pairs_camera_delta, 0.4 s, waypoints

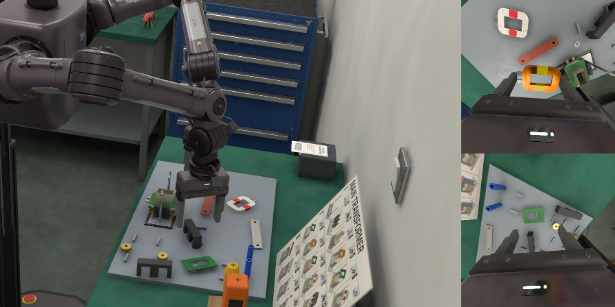R -74 151 1501, -12 88 46, -91 9 -41, 83. L -83 30 1782, -11 88 46, -65 28 -71, 88. Base. Camera 975, 12 -88 -46

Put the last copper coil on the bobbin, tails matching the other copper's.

R: position x=+0 y=+0 z=+0 | L: position x=-51 y=-1 z=-66 rotation rx=-4.3 ry=+34.0 rz=+17.5 grip=-8 | base forward=+0 left=+0 turn_left=+0.0
